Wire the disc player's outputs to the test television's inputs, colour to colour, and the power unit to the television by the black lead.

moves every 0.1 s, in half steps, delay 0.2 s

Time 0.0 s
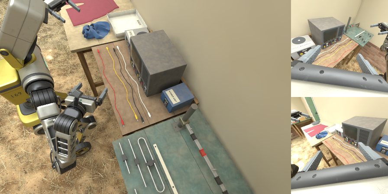C559 R454651351522530593598496478110e422700279 L409641462581538456452501413110e325677505

hold
B503500494
B510500480
B519499462
R502502499 B527499448
L504500499 B530499441
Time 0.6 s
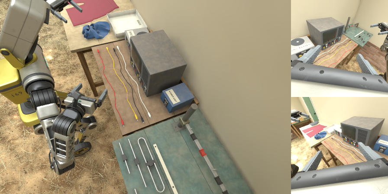C559 R455651347527530591596495473110e420700277 L417641461578538451447501415110e335677508

B529499442
B524499452
B516499469
B506499487
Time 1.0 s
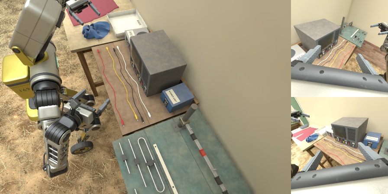C559 R460651337542530586590496457110e413700274 L441641455569539439433501425110e368677516

R498498501 L496500501
hold
hold
hold
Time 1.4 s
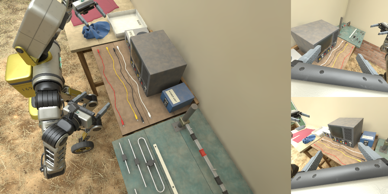C559 R460651336544530585589496455110e412700273 L444641454568538437432501427110e372677516

hold
R502512499496498499495 L499504502505502503495
R504528499491496496487 L497510505510502506487
R508552498488494493500 L494520508515504510500
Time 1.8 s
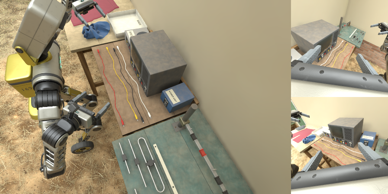C559 R460652336543531584590495456110e412701273 L444641454567540437431502427105e372676517

R510574497483494492493 L493528512518504514493
R515594496481494493500 L492536517521504515500
R518604499479494493493 L489544520521504515493
R523604500479494493500e457538532 L487548522520506513500
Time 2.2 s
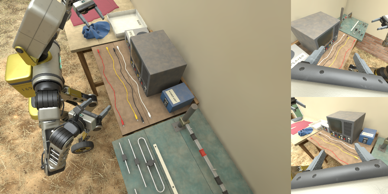C559 R462667335542538582591485461090e407709279 L443647457561553442429504430090e372673517

R526600503477494492492 L487548522520506513492
R529592507477494492500 L487546522521506515500
R532584510478496494493 L487546520521506515493
R537576515478496496500 L487548522521504515500
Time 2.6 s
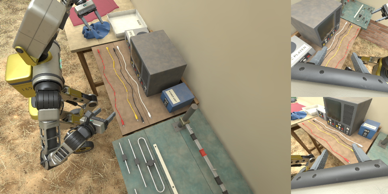C559 R468688336540548578591474469075e399716285 L440657461553568448426507434075e370673517

R542568518476496496493 L487548522521504515493
R545560521476496494500 L489548522521506515500
R546550523476498494493 L489548520521506515493
R548540524474498497500 L487548520523504515500
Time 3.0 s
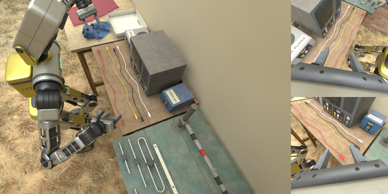C559 R475702339540558571591467476061e399716285 L438666466544579457423508437061e368672517

R551532528475496499492 L487546522522504513492
R549524528475496499500 L487546522520506513500
R547518529473498499493 L487548522521506515493
R545514527473498501500 L487546522521504515500
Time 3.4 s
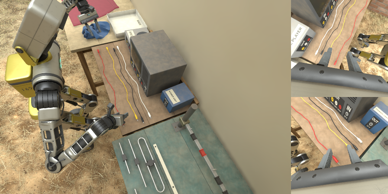C559 R487711346539571559591461487046e414708279 L435678471532590470419510442046e368672517

R542510524471496502493 L489546520521504515493e502496499
R534506520471496502500 L489546520521506515500
R528502513470498504492 L487546522520506513492
R521502509471498506500 L487548522520506513500e500502500
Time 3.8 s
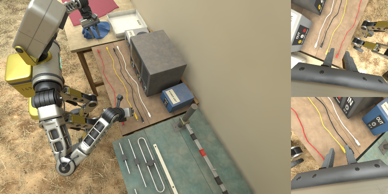C559 R495714351537581545592460497032e427699276 L432686474522596482416509446032e368672517

R514502505470496504500 L487548522521504515500e499500502
R504504499469494506500 L487546522521504515500e506504500
R497504495467494507500 L487546520520506513500e504502499
R487506489467494507500e537484523 L489546520520506513500e506500498
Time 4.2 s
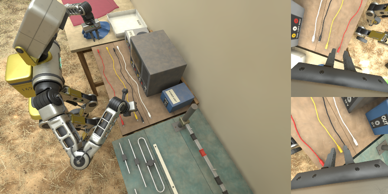C559 R498715352532592524593465510024e445695284 L429698480510599498413508451024e368673517

R480506480467494509497e528474511 L489546522521504515497e508504500
R472508474465494509497e522472504 L489546520521504515497e512508499
R465512470465492509500e517472502 L488548518521506515500e514508498
R456514466466492511500e513470494 L491546513520506513500e516508498
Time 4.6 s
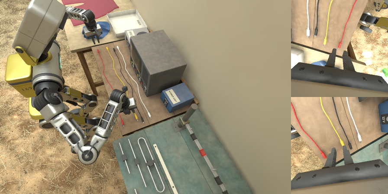C559 R494716349526597501594475522021e452690288 L427708484499599513410505456021e370673517

R454514467466492511500e512468497 L494544510522506513500e527510499
R459514472466492511500e518466504 L498538507522506513500e534510497
R467514478466492511500e525456508 L499534502520504513500e538504496
R480512487472492510500e528456513 L500524500516504512500e534496497
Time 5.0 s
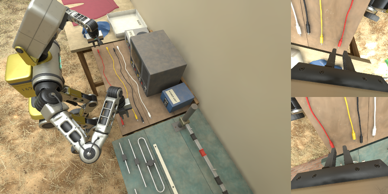C559 R485719342519596477594489532021e455684287 L426718487491595528408503461021e376675517

R492508494479494508500e525464514 L500514500511504509500e527488499
R498506499e512484507
Re503496503
hold
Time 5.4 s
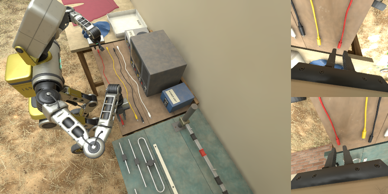C559 R483721340515592463593499537021e459677289 L426721487485592537407500463021e381674516

R500500500
R500502500 L500502500
R498508501 L501510502
R498518501498502501500e502496499 L499520504e498498501
R498528501e504492501 L499530504500502500500e496496501
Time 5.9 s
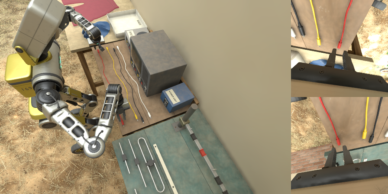C559 R483721340515592464593500537021e459677290 L426722487485592537407500463021e381674516

R500532500500502500500e502492499 L501534504e498500501
R500530500e499496498 L501532502
R500526500e499498498 L500526500
R500518500e500500500 L500518500
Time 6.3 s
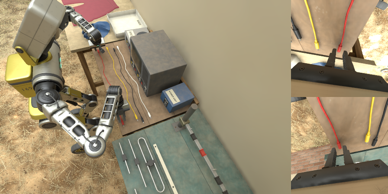C559 R482727340515592463593500536021e460676290 L426727488485592537407500464021e381674516

R500510500 L500510500
L500504500
hold
hold
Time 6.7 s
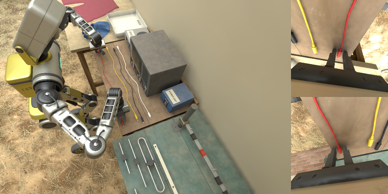C559 R482731340514592463593500536021e460676290 L426731488485592537407500464021e380675516

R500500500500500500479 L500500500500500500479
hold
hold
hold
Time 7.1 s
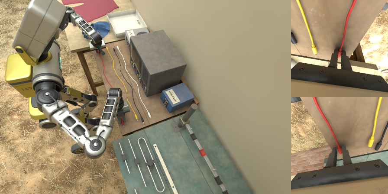C559 R482731340514592463593500536011e460676290 L426731488485592537407500464010e380675516

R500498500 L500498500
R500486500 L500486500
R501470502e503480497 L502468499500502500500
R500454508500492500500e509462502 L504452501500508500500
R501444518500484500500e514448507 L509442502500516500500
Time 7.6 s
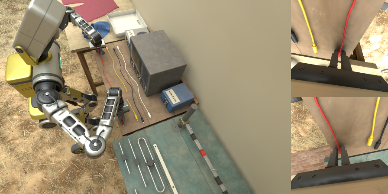C559 R482728340515592463593500536011e460674290 L426728488486592537407500464010e380674516

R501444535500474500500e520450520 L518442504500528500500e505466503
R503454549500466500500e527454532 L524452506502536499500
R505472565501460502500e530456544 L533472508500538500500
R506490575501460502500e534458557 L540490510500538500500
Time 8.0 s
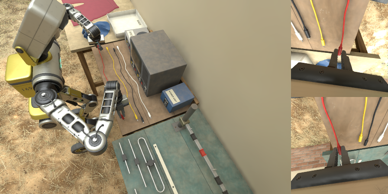C559 R483716347521592466585500552000e464664294 L429716488493592539402500482000e381668517

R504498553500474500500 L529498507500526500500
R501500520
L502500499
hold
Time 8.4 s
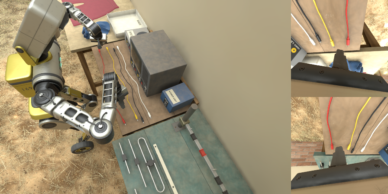C559 R483715357527592470574500568000e469658302 L435715490500592540400500501000e382668517

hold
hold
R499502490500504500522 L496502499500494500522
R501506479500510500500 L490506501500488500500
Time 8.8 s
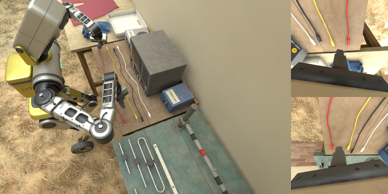C559 R484715357527592471574500568000e469658301 L435715490500592540400500501000e382668517

R503514464500516500500 L484514500500480500500
R502522454500522500500 L478520502500474500500
R501528450500524500500 L476524502500472500500
R501530452500524500500 L478528502500472500500
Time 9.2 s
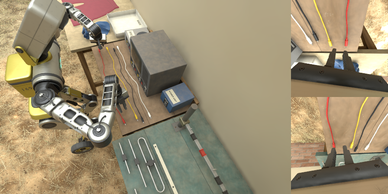C559 R484718350523592468581500559022e466660296 L432718490495592539401500487022e381669517

R502532460500518500500 L482532501500478500500
R502532470500512500500 L487534499500484500500
R502534485500506500500 L494534500
R501534496 L498534501
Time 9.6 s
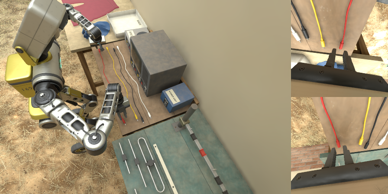C559 R484725342519592465588500547022e462663291 L427724490488592538404500471022e380671517

R500528500 L500528500
R500520500 L500520500
R500514500 L500514500
R501508502 L500508500
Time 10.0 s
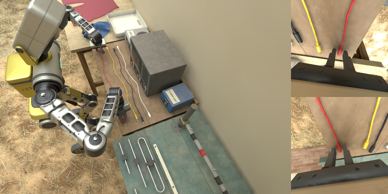C559 R484731341518592465589500547022e462665291 L427731490488592538405500470022e380673517

R501504502 L499504498
hold
hold
R501504502500500500478 L499502498500500500478
hold
